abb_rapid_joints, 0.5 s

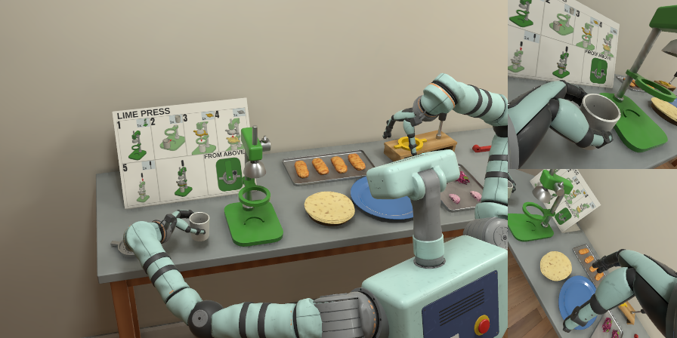R joints 155 74 -69 109 -120 137 -159, 379 -142 338, 0 0 -100, 100 0 0, 81, tips 13 -10 103, 18 89 104, 3 90 105. L joints 64 58 -9 57 148 -99 38, 641 308 75, -28 -86 -42, -95 31 1, 46, tips 13 -11 104, 17 -68 105, 3 -70 105. Torso joints 123. Base. Camera -548 852 1103, 72 -43 -54, -51 -86 0
T_ROB_R: MoveAbsJ [155.3,74.4,-68.8,109.3,-119.6,136.5,-158.5], vmax, fine, tool0;
T_ROB_R: g_MoveTo 80.6;
T_ROB_R: Set_thumb [12.6,-10.3,103.3];
T_ROB_R: Set_index [17.8,89.0,104.3];
T_ROB_R: Set_middle [3.4,89.6,105.3];
T_ROB_L: MoveAbsJ [64.2,58.1,-8.8,57.0,148.0,-98.6,37.9], vmax, fine, tool0;
T_ROB_L: g_MoveTo 45.9;
T_ROB_L: Set_thumb [13.0,-10.6,104.3];
T_ROB_L: Set_index [17.2,-68.5,105.3];
T_ROB_L: Set_middle [3.2,-69.8,104.9];
Set_torso [123.0];
Set_base [0.0,0.0,0.0];

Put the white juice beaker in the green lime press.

T_ROB_L: MoveAbsJ [57.1,55.2,-9.4,80.0,136.3,-80.1,44.2], vmax, fine, tool0;
T_ROB_L: g_MoveTo 31.2;
T_ROB_L: Set_thumb [13.7,-31.5,100.4];
T_ROB_L: Set_index [16.9,-54.0,103.3];
T_ROB_L: Set_middle [3.5,-61.5,103.3];
